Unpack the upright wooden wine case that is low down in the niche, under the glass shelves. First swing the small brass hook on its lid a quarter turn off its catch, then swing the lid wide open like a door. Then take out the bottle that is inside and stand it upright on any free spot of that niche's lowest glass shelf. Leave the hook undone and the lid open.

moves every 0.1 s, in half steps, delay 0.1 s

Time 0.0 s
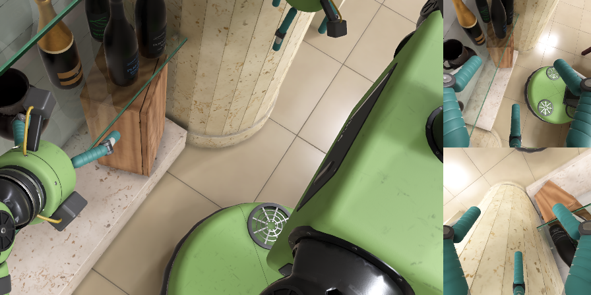C566 R556672383500600500447500415102e623615404 L472650309524567571591458508102e476632204

hold
R500502500 L500502500
R500508500e500508500 L500508500e500508500
R500516500e500516500 L500516500e500516500
R500524500e500524500 L500524500e500524500
R500530500e500532500 L500530500e500532500
R500538500e500540500 L500538500e500540500
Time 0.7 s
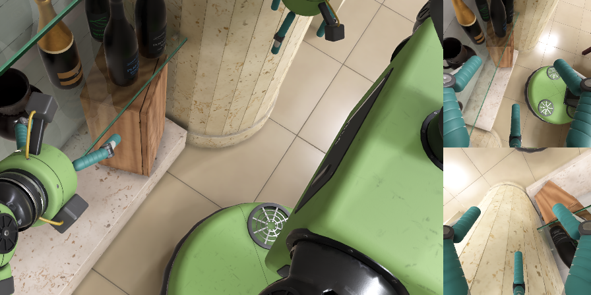C566 R556675383500600500447500415102e623617404 L472653309524567571591458508102e476634204

R500546500e500546500 L500548500e500546500
R500554500e500550500 L500554500e502550498
R500558500e500550500 L500558500e502550498
R500556500e500550500 L500556500e502550498
R500552500e500548500 L500552500e500548500
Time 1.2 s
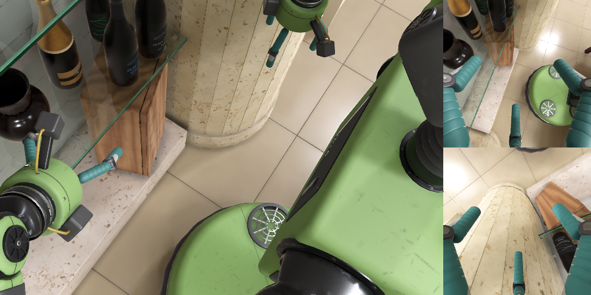C566 R556686383500600500447500415102e623628404 L472665309524567571591458508102e476644204

R500550500e500550500 L500550500e500550500
R500550500e500550500 L500550500e500550500
R500550500e500550500 L500550500e500550500
R500550500e500550500 L500550500e500550500
R500548500e500550500 L500548500e500550500
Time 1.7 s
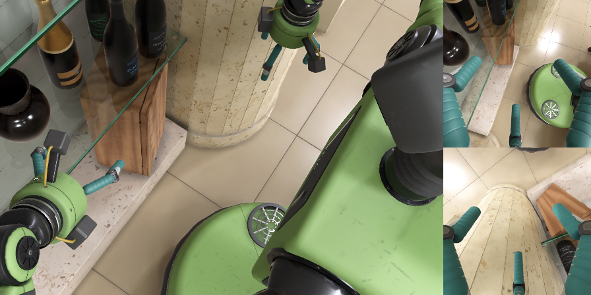C566 R556698383500600500447500415102e623639404 L472676309524567571591458508102e476656204

R500550500e500550500 L500550500e500550500
R500548500e500548500 L500548500e500548500
R500548500e500548500 L500548500e500548500
R500546500e500548500 L500546500e500548500
R500548500e500548500 L500548500e500548500
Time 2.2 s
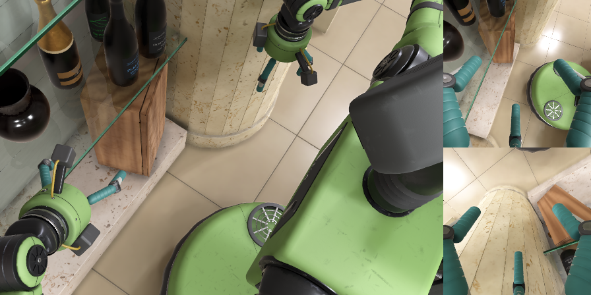C566 R556709383500600500447500415102e623650404 L472688309524567571591458508102e477667204

R500550500e500548500 L500550500e500548500
R500548500e500548500 L500548500e500548500
R500548500e500548500 L500548500e500548500
R500546500e500548500 L500546500e500548500
R500546500e500548500 L500546500e500548500
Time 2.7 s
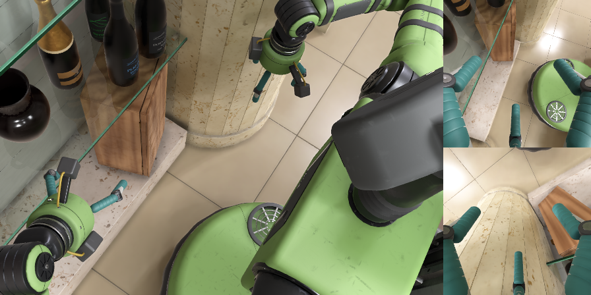C566 R556720383500600500447500416102e623661404 L472699309524567571591458508102e477678204

R500546500e500548500 L500546500e500548500
R500546500e500546500 L500546500e500548500
R500546500e500546500 L500546500e500546500
R500546500e500544500 L500544500e500546500
R500548500e500546500 L500548500e500546500
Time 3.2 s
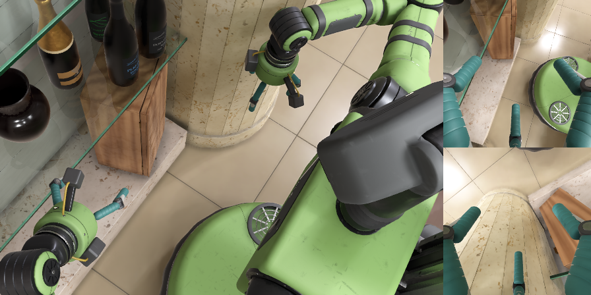C566 R556730383500600500447500415102e623672404 L472709309524567571591458508102e477689204

R500546500e500546500 L500546500e500546500
R500544500e500546500 L500546500e500546500
R500544500e500546500 L500544500e500544500
R500546500e500546500 L500546500e500544500
R500544500e500544500 L500544500e500544500
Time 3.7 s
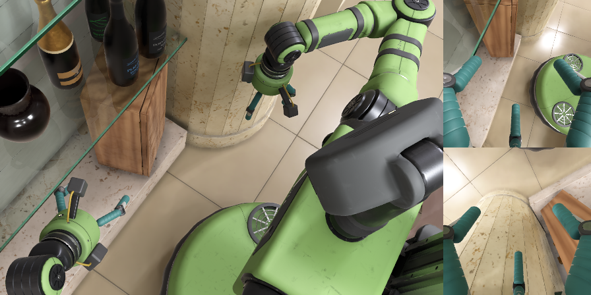C566 R556741383500600500447500416102e623682404 L472719309524567571591458508102e477699204

R500544500e500544500 L500542500e500544500
R500544500e500544500 L500544500e500544500
R500544500e500544500 L500544500e500544500
R500544500e500544500 L500546500e500544500
R500544500e500544500 L500544500e500544500
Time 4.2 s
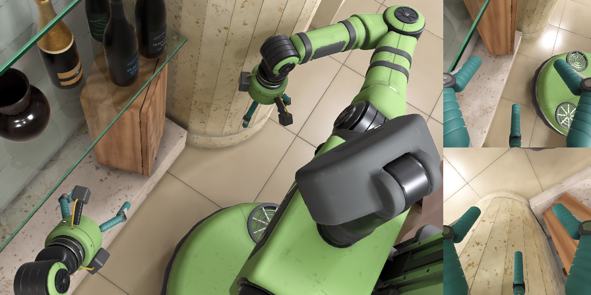C566 R556751383500600500447500415102e623692404 L472730309524567571591458508102e477709204

R500544500e500544500 L500544500e500544500
R500542500e500542500 L500542500e500544500
R500538500e500542500 L500538500e498542500
R500532500e500542502 L500532500e496542502
R500524500e500532500 L500524500e496532502
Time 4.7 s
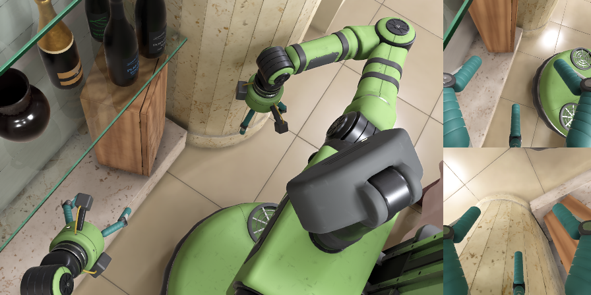C566 R556760383500600500447500416102e623702404 L472739309524566571591458508102e477719204

R500514500e500520500 L500514500e498520502
R500506500 L500506500
hold
hold
hold
R482506497498510504478
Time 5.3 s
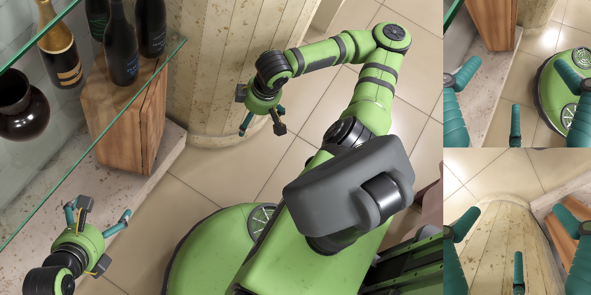C566 R556763383500600500447500416102e623707404 L472741309524567571591458508102e476723204

R464512494494520508460
R444516492489530512460
R438520493489534514460
R434520493489538518480
R436520491487538519476
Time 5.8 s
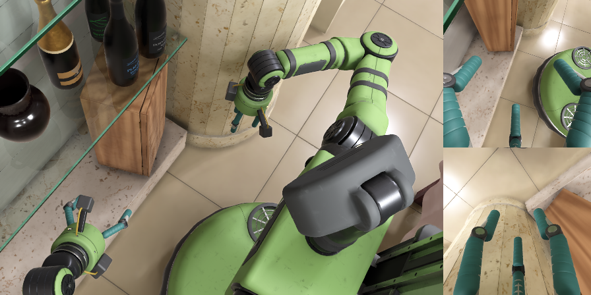C566 R548765381494600495434493425047e618717404 L472741309524567571591458508102e476723204

R440520491487538519500
R444520494485536521475
R448520494485536521500
R454520496485536523500
R456520496485536523500
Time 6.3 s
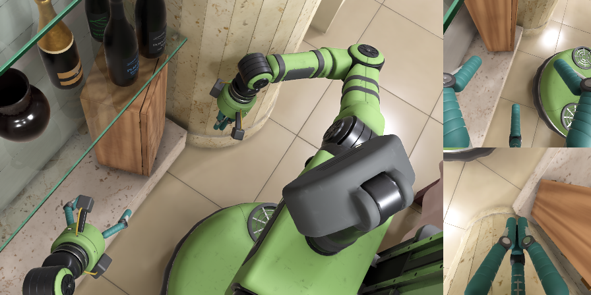C566 R535770380477597489418474449003e615725402 L472741309524567571591458508102e476723204

R462520498485534523500
R464520498483534525500
R468520501483534525500
R470522501483534525500
R474522501483532523500
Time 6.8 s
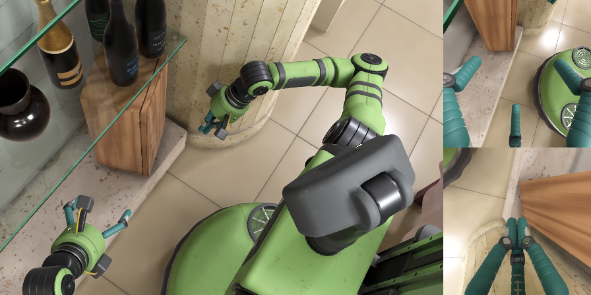C566 R526774379456589486414454477003e620729398 L472741309524567571591458508102e476723204

R478524503481532523500
R480524505481532523500
R482524505481532525500
R484524507481532525500
R488526507479532523500
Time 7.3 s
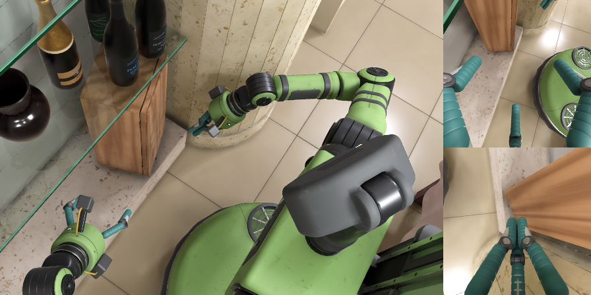C566 R521780380437577488422438506003e626734392 L472741309524567571591458508102e476723204

R490528510479532521500
R490528510479532521500
R491528514479534521500
R491530514477534521500
R493532516477534521500
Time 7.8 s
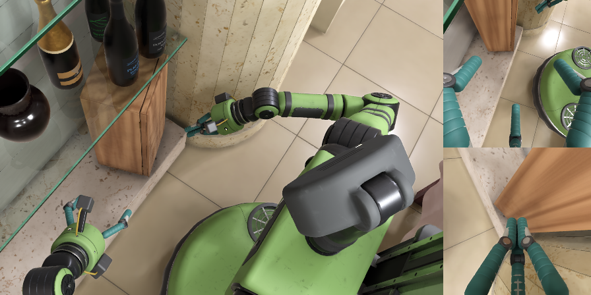C566 R518786382422563494439429535003e632744380 L472741309524567571591458508102e476723204

R495532516479534521500
R497532520479534519500
R497534520479534519500
R495536522479534517500
R497538522479536517500
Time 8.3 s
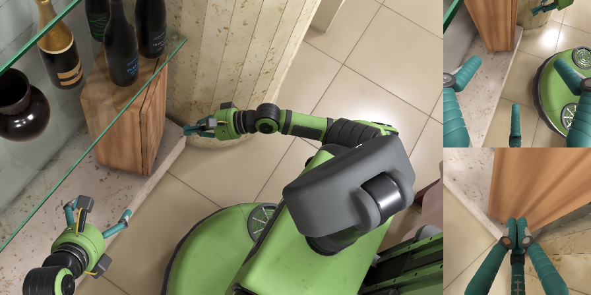C566 R517793386413550506464430561003e633753365 L472741309524567571591458508102e476723204

R497540524479536515500
R499540526479536515500
R497542528479536515500
R497542530481538513500
R495544530481540513500
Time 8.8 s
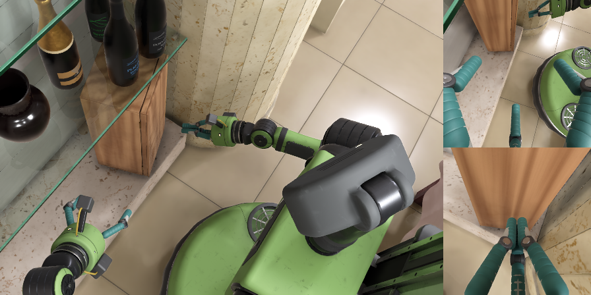C566 R516802392412541523492439578003e628762350 L472741309524567571591458508102e476723204

R495544532483540511500
R495546532483540511500
R494546536485540511500
R494548536486542509500
R492548536488542509500
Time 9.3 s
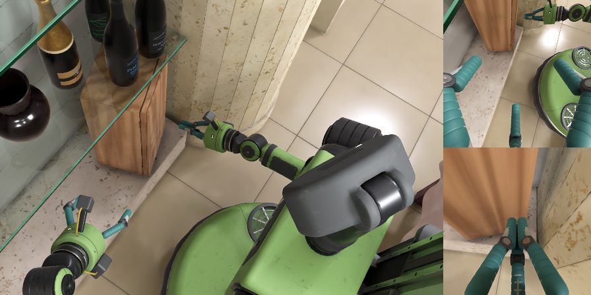C566 R515812399418537544523450584003e615769335 L472741309524567571591458508102e476723204

R491548534490542508500
R493544532492538508500
R493536526492532506500
R495522518
R498510508498510500500
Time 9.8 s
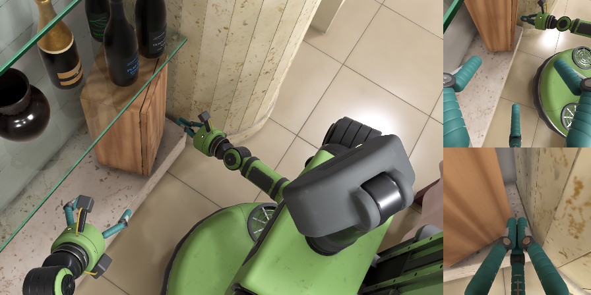C566 R513822407432536564551460576003e597772325 L472741309524567571591458508102e476723204

hold
hold
hold
hold
hold
R487504511
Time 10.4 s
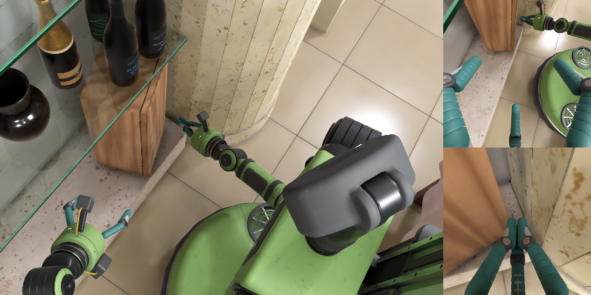C566 R513824408435537567554460574003e593772324 L472741309524567571591458508102e476723204

R477510523500498500500
R466512535
R466516537
R464514534
R469514533500500500500
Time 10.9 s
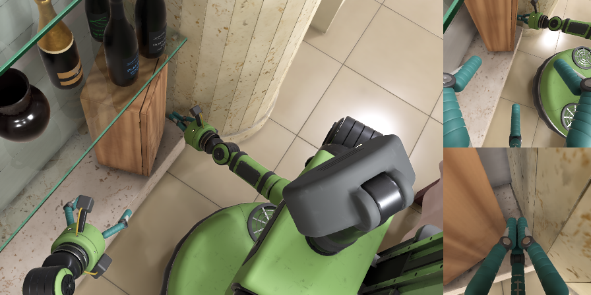C566 R507826414434537566553460575003e589773331 L472741309524567571591458508102e476723204

R475510525
R483508519
R490504508
R496500500
R498500490500498500500
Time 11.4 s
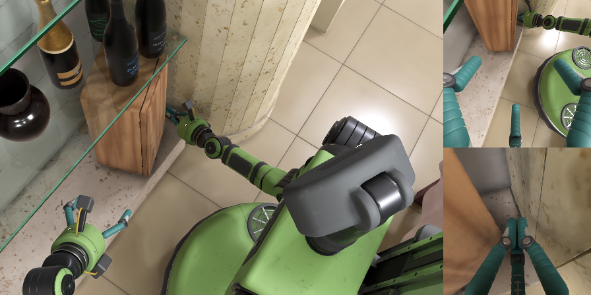C566 R502828418434536566553460575003e584773339 L472742309524567571591458508102e476723204

R501500486500496500500
R499500480500494500500
R499500474500492500500
R495500468500490500500
R494500460498490500500
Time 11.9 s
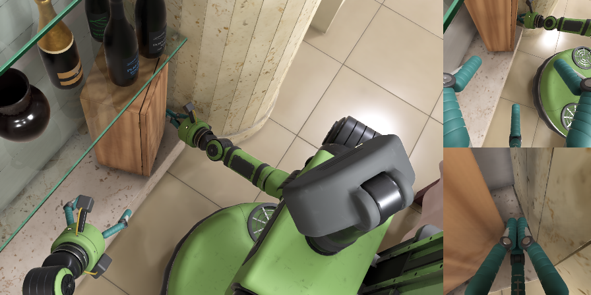C566 R503827415433536564551460576003e586773338 L472742309524567571591458508102e476723204

R494502456498488500500
R494502454498488500500
R494502456500490500500
R496502458500492500500
R496502460
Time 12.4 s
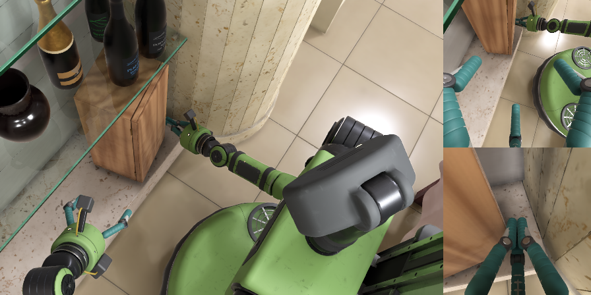C566 R503827408429536560546460579003e591773336 L472741309524567571591458508102e476723204

R498502460498494500500
R498502460
R498502460
R498502464
R497502470
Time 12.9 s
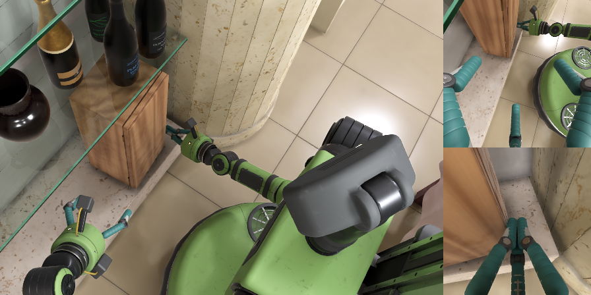C566 R503827401427536558544461580003e594773332 L472742309524567571591458508102e476723204

R497502480
hold
hold
R497502482
R497502476
R497502470
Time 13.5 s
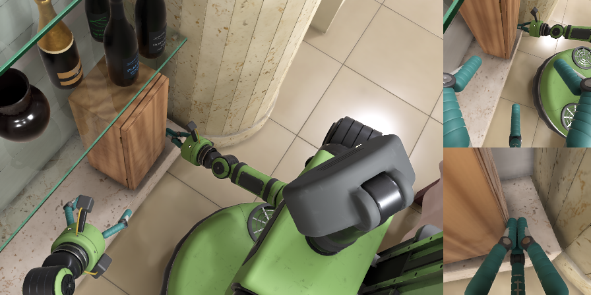C566 R503827399427536558545460580003e594773329 L472741309524567571591458508102e476723204

R497502474
R495502478
R497502484 L502502504500500500491
R506498490 L511502527
R522494495 L524504555502498500469
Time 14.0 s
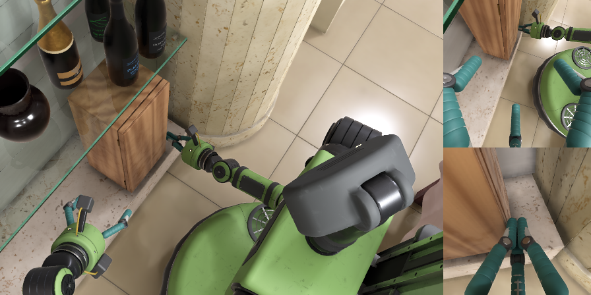C566 R504827396427536558545460580003e595772327 L472742309524567571591458508101e476723204

R544484492 L538506588
R560470491500496504500 L547508606504496500461
R552444502495490512500 L553508614506494500500
R533422519489480524506 L557510615508492502460
R517404533487476531500 L559510615508492504470
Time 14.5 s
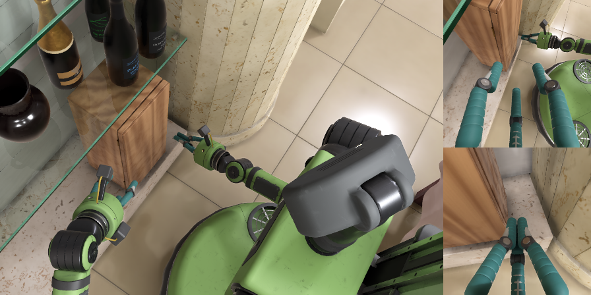C566 R513822394425536556543462582003e606771325 L480743328523565572590458509043e471732222

R513400529484476535515 L559510615508490504500
R513394521486482537500e588444640 L561510615508488504500
R511388513488488542520 L561512613510488504500
R512386501490494544500 L563512613508488506500
R514388493492498544508 L559514609506488506500
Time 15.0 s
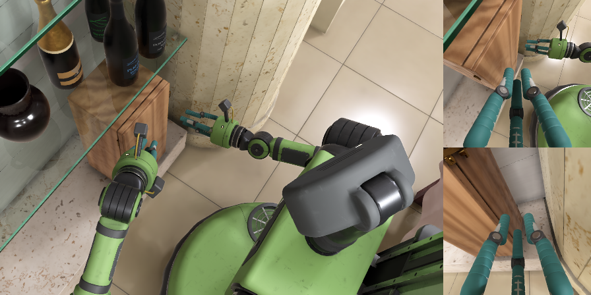C566 R517799400410518540537482591032e628761353 L494746354515561577591460513013e472741248

R521402483492500538500 L554512598504488504500
R523420481495500532500 L545510580502490502500
R517452485495500520500 L526506549
hold
L500502504
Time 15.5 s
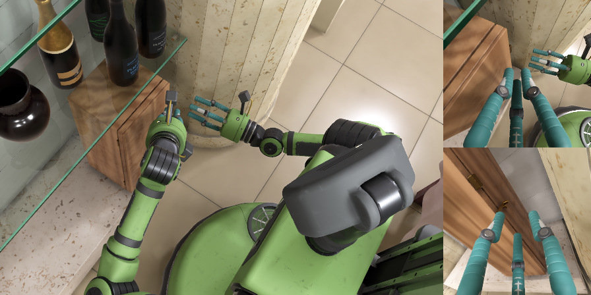C566 R521779397408496539539499592040e636753361 L505748374508560580591462519013e480745270

hold
hold
R478498507502498502497
R455496516502498502494
R437494521502496502500
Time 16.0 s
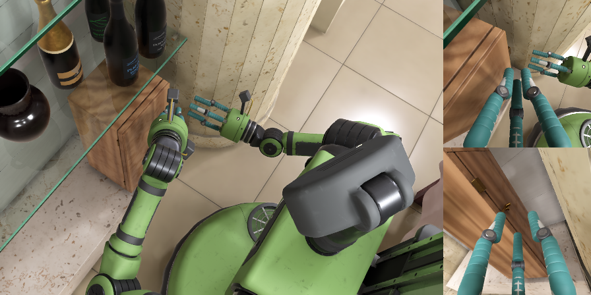C566 R519779397408495538538499592035e636753361 L505748375507560580591462519013e480745270

R435494521502496502500
R437494521502496502497
R441494521502496500500
R459496514
hold
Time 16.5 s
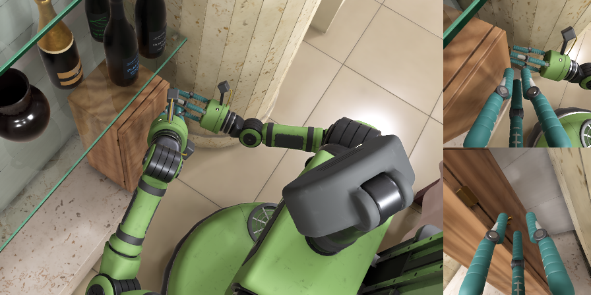C566 R505777402407492535536498593031e624759366 L505748375507560580591462520013e480745270

R496502500500500500500
hold
hold
R488500503500500500495 L498502504
R476502505500500500489 L496504510
